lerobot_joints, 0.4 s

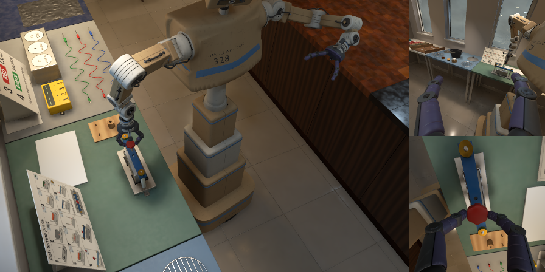R joints -45 131 -65 132 25 -12 -145, 61 -525 202, -1 -3 -100, -39 -92 3, 35, tips 0 -25 146, 0 26 146. L joints 15 63 8 96 -78 51 137, 348 301 449, 17 -97 -14, -96 -20 19, 126, tips 0 75 146, 0 -74 147. Torso joints 723. Base. Camera 1051 -881 1528, -49 38 -78, 59 81 3
{"right_j1.pos": -45.4, "right_j2.pos": 130.6, "right_j3.pos": -65.5, "right_j4.pos": 132.1, "right_j5.pos": 24.9, "right_j6.pos": -12.1, "right_j7.pos": -144.6, "right_grip.pos": 28, "right_thumb_x.pos": 0.0, "right_thumb_y.pos": -25.4, "right_thumb_z.pos": 145.8, "right_index_x.pos": 0.0, "right_index_y.pos": 26.3, "right_index_z.pos": 146.2, "left_j1.pos": 15.0, "left_j2.pos": 63.0, "left_j3.pos": 8.4, "left_j4.pos": 95.9, "left_j5.pos": -78.5, "left_j6.pos": 51.2, "left_j7.pos": 136.8, "left_grip.pos": 100, "left_thumb_x.pos": 0.0, "left_thumb_y.pos": 74.6, "left_thumb_z.pos": 146.0, "left_index_x.pos": 0.0, "left_index_y.pos": -74.1, "left_index_z.pos": 146.5, "t1.pos": 722.9, "forward.pos": 0.0, "left.pos": 0.0, "turn_left.pos": 0.0}

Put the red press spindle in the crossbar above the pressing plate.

{"right_j1.pos": -47.2, "right_j2.pos": 129.1, "right_j3.pos": -60.8, "right_j4.pos": 130.1, "right_j5.pos": 22.1, "right_j6.pos": -13.0, "right_j7.pos": -144.9, "right_grip.pos": 16, "right_thumb_x.pos": 0.0, "right_thumb_y.pos": -8.8, "right_thumb_z.pos": 140.6, "right_index_x.pos": 0.0, "right_index_y.pos": 1.7, "right_index_z.pos": 138.1, "left_j1.pos": 15.1, "left_j2.pos": 63.0, "left_j3.pos": 8.3, "left_j4.pos": 95.8, "left_j5.pos": -78.5, "left_j6.pos": 51.2, "left_j7.pos": 136.7, "left_grip.pos": 100, "left_thumb_x.pos": 0.0, "left_thumb_y.pos": 74.6, "left_thumb_z.pos": 146.0, "left_index_x.pos": 0.0, "left_index_y.pos": -74.1, "left_index_z.pos": 146.5, "t1.pos": 723.4, "forward.pos": 0.2, "left.pos": 0.0, "turn_left.pos": 0.0}
